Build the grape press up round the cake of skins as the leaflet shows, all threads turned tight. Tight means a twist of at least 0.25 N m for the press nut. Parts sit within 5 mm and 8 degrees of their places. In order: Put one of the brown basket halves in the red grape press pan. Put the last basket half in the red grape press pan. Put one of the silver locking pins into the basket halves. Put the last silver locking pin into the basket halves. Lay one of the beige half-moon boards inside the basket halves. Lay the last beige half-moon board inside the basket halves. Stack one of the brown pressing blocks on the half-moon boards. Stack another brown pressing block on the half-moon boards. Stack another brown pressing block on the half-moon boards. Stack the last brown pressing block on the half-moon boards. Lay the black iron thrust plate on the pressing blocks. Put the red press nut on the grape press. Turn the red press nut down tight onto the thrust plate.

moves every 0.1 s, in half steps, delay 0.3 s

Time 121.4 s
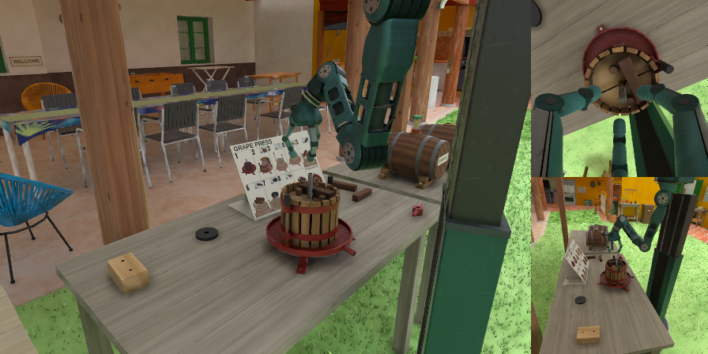C520 R527577517501600500598499479055t500464652i531518653m469518653e558561465

R500502502 B489500500
B476500500
B463500499
B452500499
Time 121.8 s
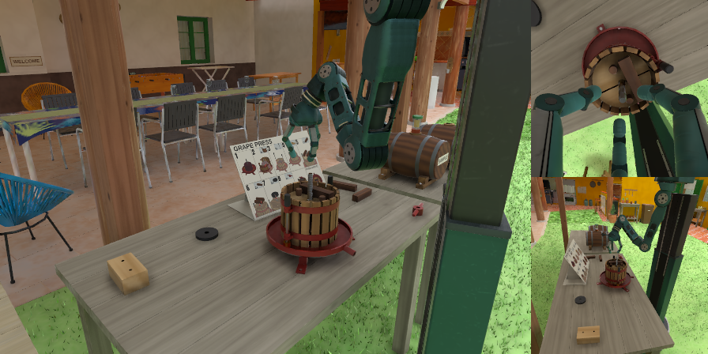C520 R528577517501600500598499479055t500464652i531518653m469518653e558561464

B443500499
B436500499
R502498498 B432500498
B431500498
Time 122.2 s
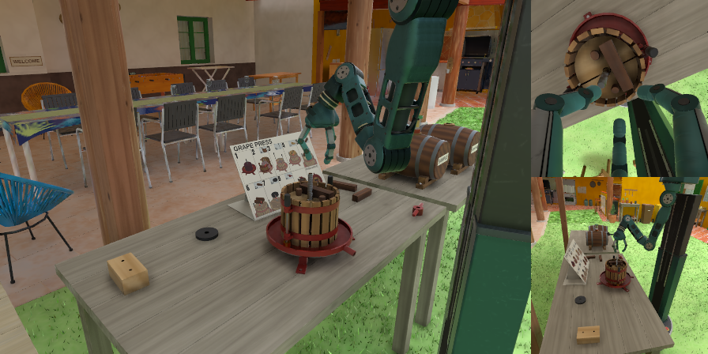C520 R542577511501600500598499479055t500464652i531518653m469518653e570561459

B433500498
B437500499
B443500499
B452500499
